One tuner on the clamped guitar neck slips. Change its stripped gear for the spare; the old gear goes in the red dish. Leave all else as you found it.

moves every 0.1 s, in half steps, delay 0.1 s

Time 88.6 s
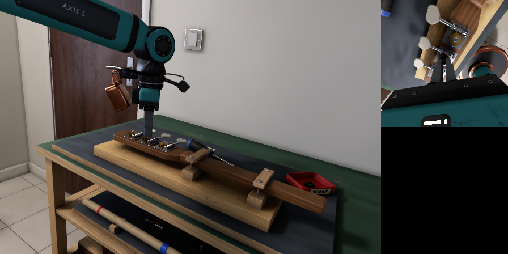C517 R480557410500600500503500400008

R496500500500654500500
R496500499502656499500
R496500500502656499500
R496500501502656499500
R497500500502656501500
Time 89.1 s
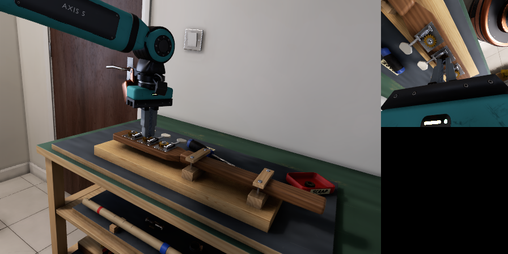C517 R480557410500600500416500446008

R496500500502656501500
R496500501502656501500
R496500502502656500500
R496500501500656500500
R496500501500654500500
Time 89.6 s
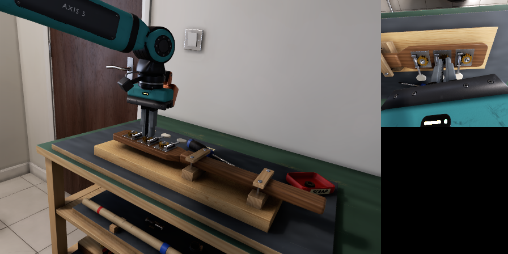C517 R480557410500600500411500545008

R497500502500654500500
R497500503503656500500
R497500501503656499500
R497500501502656501500
R498500502502656500500
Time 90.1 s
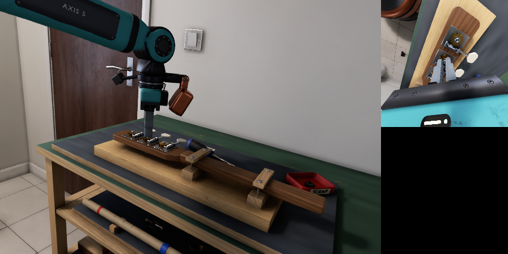C517 R480557410500600500493500600008

R498500502500656500500
R498500500500656500500
R498500501500656500500
R498500501502656499500
R499500502502654501500
